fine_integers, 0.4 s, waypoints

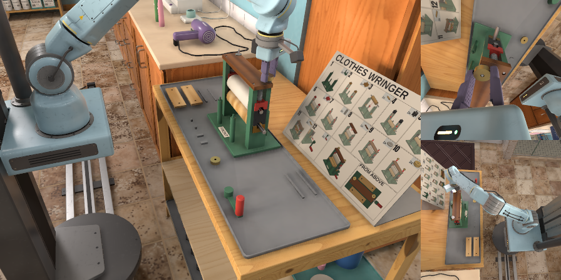R 597 -230 251, 0 0 -100, -87 -50 0, 28. Base. Camera 176 -967 644, 28 76 -58, 94 -34 1
59726,-22985,25079,-27183,15672,33,2778,0,0,0

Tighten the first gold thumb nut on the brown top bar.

59723,-22972,25079,-27143,15738,34,4093,3,17,0
